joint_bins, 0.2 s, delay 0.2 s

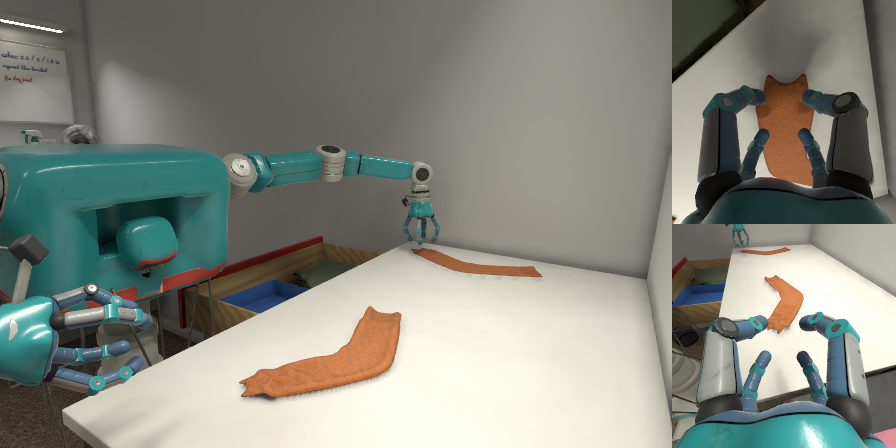R joints 37 76 -33 107 -33 47 -118, 463 -224 953, 18 94 -28, 66 -32 -68, 50, tips 0 -32 123, 31 0 123, 0 31 123, -31 0 124. L joints 40 94 -51 45 104 -77 -112, 344 803 848, 5 9 -99, -27 96 7, 56, tips 0 35 123, 35 0 123, 0 -35 123, -34 0 123. Torso joints 342. Base. Camera 899 -435 1177, -58 79 -21, 81 59 2

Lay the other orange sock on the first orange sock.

128 128 128 128 128 128 128 100 128 128 128 128 128 128 128 128 128 128 128 128 129 120 128 118 125 130 123 113 128 128 128 128 128 128 128 128 128 128 128 128 128 128 128 128
